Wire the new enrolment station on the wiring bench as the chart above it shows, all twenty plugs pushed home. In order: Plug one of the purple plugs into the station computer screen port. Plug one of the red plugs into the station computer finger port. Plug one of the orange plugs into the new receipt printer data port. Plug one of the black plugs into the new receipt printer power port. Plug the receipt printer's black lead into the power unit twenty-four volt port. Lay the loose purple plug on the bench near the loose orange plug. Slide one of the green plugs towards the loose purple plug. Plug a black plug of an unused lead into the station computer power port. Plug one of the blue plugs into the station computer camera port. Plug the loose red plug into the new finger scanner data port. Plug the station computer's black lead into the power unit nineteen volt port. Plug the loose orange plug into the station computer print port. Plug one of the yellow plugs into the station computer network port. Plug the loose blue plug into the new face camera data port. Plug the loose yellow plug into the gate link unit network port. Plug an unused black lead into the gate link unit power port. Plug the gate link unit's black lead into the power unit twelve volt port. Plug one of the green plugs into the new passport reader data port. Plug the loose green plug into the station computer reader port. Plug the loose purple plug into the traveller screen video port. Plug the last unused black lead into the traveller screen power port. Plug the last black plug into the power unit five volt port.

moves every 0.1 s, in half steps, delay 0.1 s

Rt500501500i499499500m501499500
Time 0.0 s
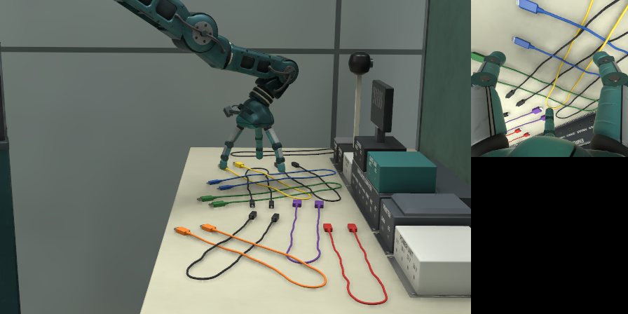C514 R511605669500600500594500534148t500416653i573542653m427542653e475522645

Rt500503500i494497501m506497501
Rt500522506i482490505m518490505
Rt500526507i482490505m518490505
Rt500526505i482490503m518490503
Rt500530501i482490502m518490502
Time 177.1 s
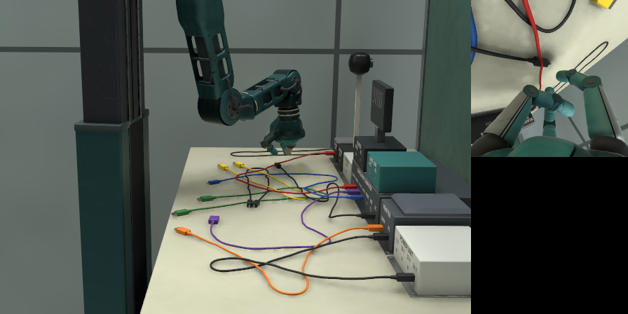C514 R534613731495576565475436573032t500530606i519511652m481511652e490566656

R515520539505500482500
R512528525505500486500
R511526498
R513518470
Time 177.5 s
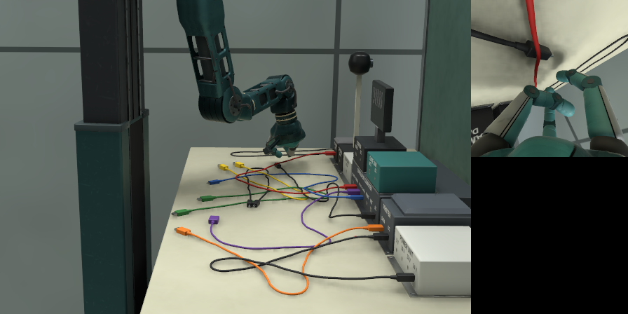C514 R538617739505574567466438571032t500530607i519511652m481511652e490566659

R514510451
R516504445
R517500444
R518500445
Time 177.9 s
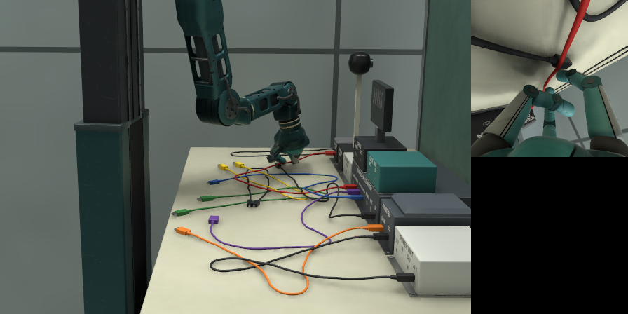C514 R541619731506573568466438570032t500530607i519511652m481511652e488567654

R517500446
R517500446
R517500446
R516500448
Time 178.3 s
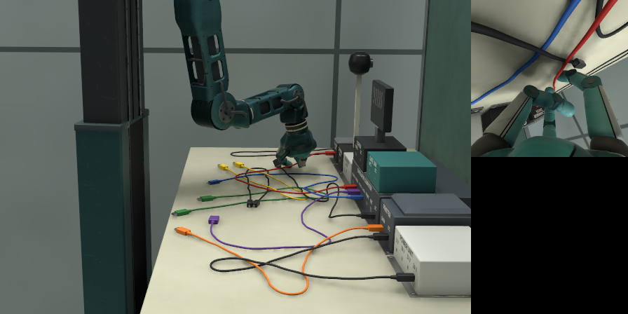C514 R544619720506573568466438570032t500530606i519511652m481511652e486568649

R513500456
R510500468
R505500482
R502500494498502499500
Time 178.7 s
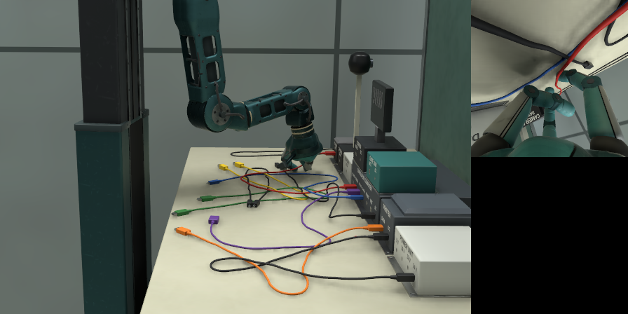C514 R547619711506573568466438570032t500530607i519511652m481511652e484568646

hold
hold
R496490517
R489482531501500503500
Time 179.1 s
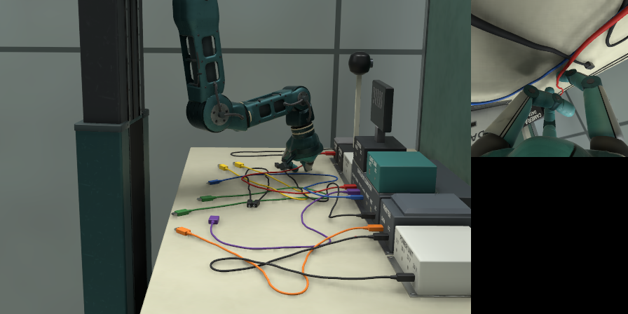C514 R547619710507574567466438571032t500530606i519511652m481511652e484569645

R469474542498498513500
R450474541495498525500
R442476535493498529500
R444480529493496529500
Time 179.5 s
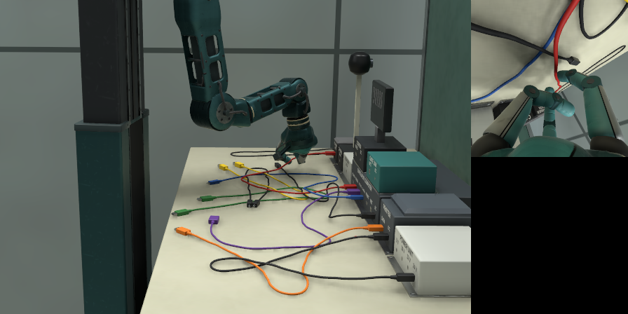C514 R541615717500575566471437572032t500530607i519511652m481511652e486568649

R454486522495496525500
R468490515496498519500
R483496508
hold
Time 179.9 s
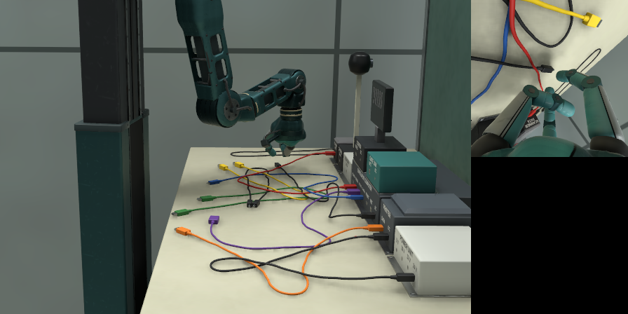C514 R531612722486577563481436574032t500530606i519511652m481511652e489567653

R500500500
hold
hold
hold
R499512502
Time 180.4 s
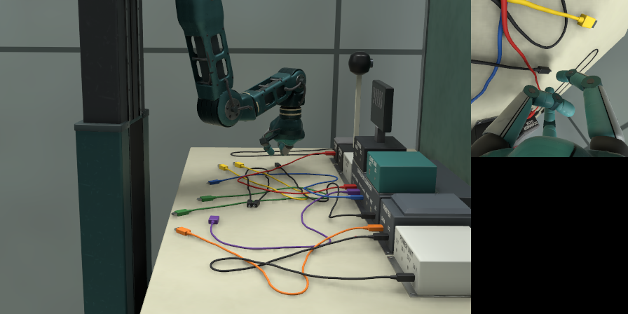C514 R531612722485577562481436574032t500530606i519511652m481511652e490567653

R498526503499502502500
R499534502
R499532502500502500500
R500528500
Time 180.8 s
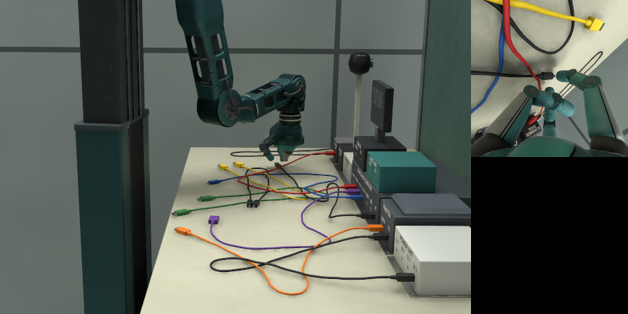C514 R530617723485577562482436575032t500530607i519511652m481511652e490567653

R500520500
R500510500
hold
hold
